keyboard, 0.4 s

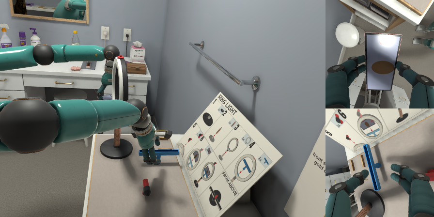R 38 508 692, 34 84 42, -7 46 -88, 49, tips 0 -34 145, 12 33 146, -12 33 147. L -194 515 1070, 1 100 -1, -83 0 -56, 64, tips 0 44 146, 12 -37 146, -12 -37 146. Base. Camera 1372, 5 44 90, 99 -12 0

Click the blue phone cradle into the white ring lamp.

R> d13 f10 w14 i1 q13 j9 L> x15
